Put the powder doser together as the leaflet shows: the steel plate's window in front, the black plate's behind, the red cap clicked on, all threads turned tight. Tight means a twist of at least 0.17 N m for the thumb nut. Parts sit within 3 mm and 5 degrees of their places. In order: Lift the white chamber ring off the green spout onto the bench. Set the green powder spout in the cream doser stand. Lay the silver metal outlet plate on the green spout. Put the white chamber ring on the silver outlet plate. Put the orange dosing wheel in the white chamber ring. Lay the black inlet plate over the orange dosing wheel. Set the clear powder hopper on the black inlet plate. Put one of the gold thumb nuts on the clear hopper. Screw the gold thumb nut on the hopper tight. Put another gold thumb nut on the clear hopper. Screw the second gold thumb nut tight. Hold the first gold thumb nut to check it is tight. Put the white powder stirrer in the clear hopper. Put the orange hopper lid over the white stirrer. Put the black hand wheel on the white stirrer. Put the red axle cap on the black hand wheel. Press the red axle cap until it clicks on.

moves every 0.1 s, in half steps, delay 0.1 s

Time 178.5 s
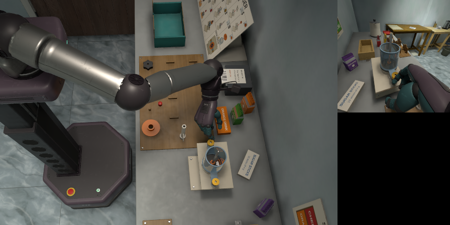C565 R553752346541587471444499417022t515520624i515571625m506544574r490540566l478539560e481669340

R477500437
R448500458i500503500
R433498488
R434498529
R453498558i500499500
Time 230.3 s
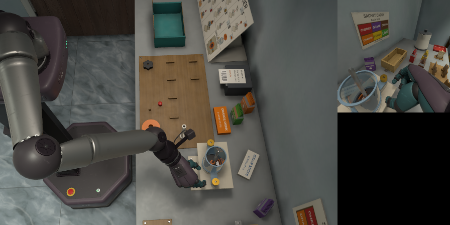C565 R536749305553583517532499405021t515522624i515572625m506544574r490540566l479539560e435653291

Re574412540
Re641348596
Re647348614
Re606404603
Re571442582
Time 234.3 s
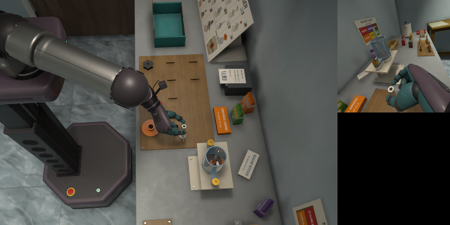C565 R522761355577564503505499400016t514525625i515568625m507544575r490540566l478539560e481656336

Rt500506500i500495500
Rt500505500i500495500
Rt500505500i501495500
Rt500505500i500495500
Rt500502499i500497499
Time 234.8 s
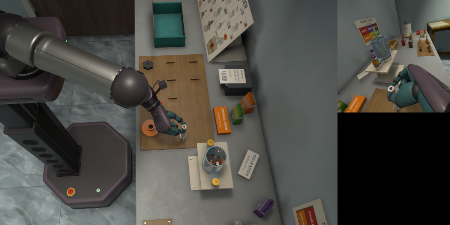C565 R521761355577564503505499400005t515533625i515562626m506544575r490540566l478539560e481656336

Rt501506498i501493498m500500498r500500499l501500499
Rt501511496i502489496m500500497r500500497l501500497
Rt501512496
R499496498t501513496i502488496m500500497r500500497
R499484498m500500497r500500497l501500497
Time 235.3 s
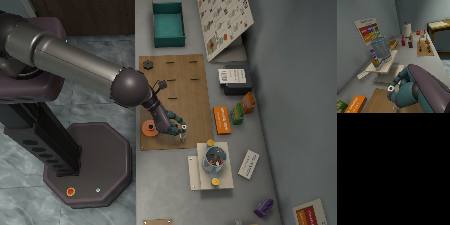C565 R521761355577564503505499400003t515534624i516560625m507544572r490540564l479539558e481656336

R499470498m500500497
R498456501m500500497r500500497
R498450501m500500497r500500497l500500498
R498448501
R497452499m500500497r500501497l500500498
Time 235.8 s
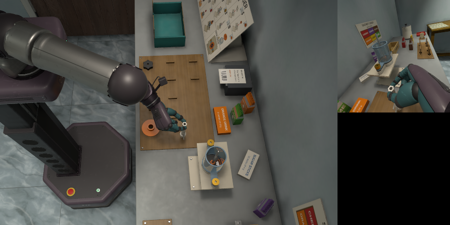C565 R522754355577564503505499400003t515534624i516560625m507544567r490540559l479539554e481651335

R497466499
Rm500500497l500501499
hold
Rm500501498r499501499l500501499
hold
R499496498
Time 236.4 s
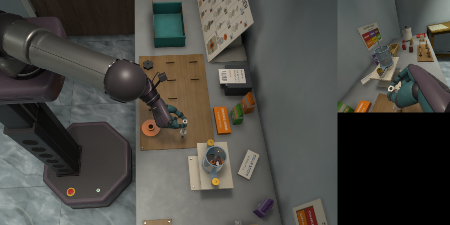C565 R521748355577564503505499400003t515534624i516560625m507545563r490541557l479540552e480645334

R504480495r500502499l500501499
R512460489
R519430477e478432474
R527408466
R530394460
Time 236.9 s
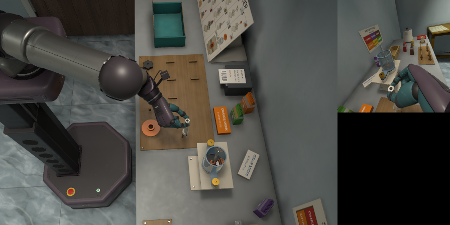C565 R523743353577564503505499400004t515534624i516560625m507545563r490543556l478541551e479639332

R531388454
R534388450
R533388446500502500500
R536392442e433404481
R536394438e431412485
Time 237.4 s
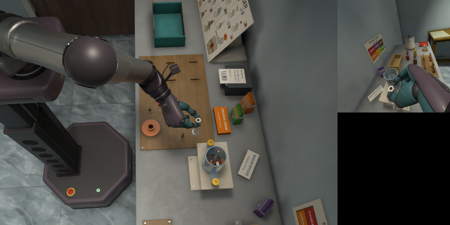C565 R531718342577564503504499400004t515534624i516560625m507545563r490543556l478541551e468616327

R540400433500502500500e433422488
R542404429e437430495
R546418424e448448493
R548434423500502500500
R541456432t502512496
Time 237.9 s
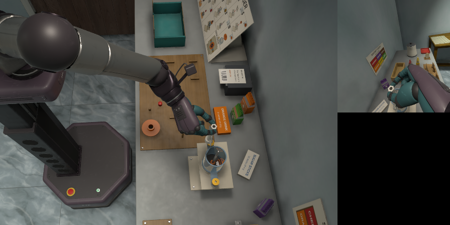C565 R539699329577564502503499400004t515534624i516560625m507545563r490543556l478541551e454600324

R531476445
R516490468
R505496485499502498500
hold
hold
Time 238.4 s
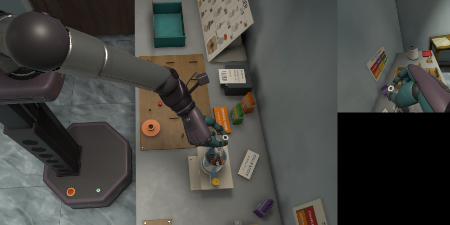C565 R546694318577564501502499400003t515534624i516560625m507545563r490543556l478541551e451597323

hold
R497498499
hold
R497502499
R499506498
R499512498
R499514498
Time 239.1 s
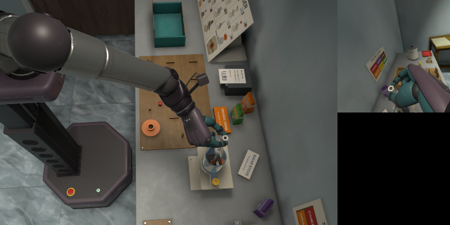C565 R546694318577564500501499400003t515534624i516560625m507545563r490543556l478541551e451598323

R498514501
R498508501
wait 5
R497498502
hold
hold
R497502502501500502500
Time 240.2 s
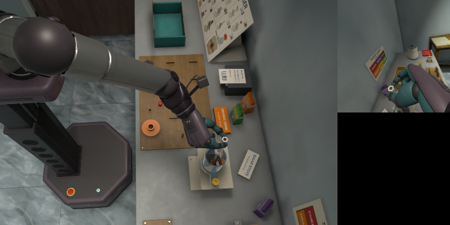C565 R546697318577564500501499400003t515534624i516560625m507545563r490543556l478541551e452600322

R498506501
R498510501
R498512501500502500500t503512497
R498512501
R498510501
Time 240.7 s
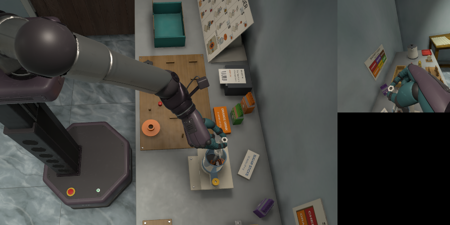C565 R546698318576565501501499400003t515534624i516560625m507545563r490543556l478541551e453601322

R497508502
R496506500
Rt499511496
hold
hold
R497498502
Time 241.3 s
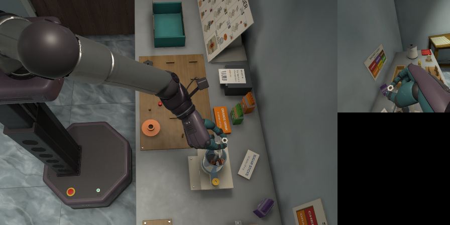C565 R546699318577564500501499400004t517534624i516560625m507545563r490543556l478541551e454601322

R497492502
R497488502
R498484501
hold
hold
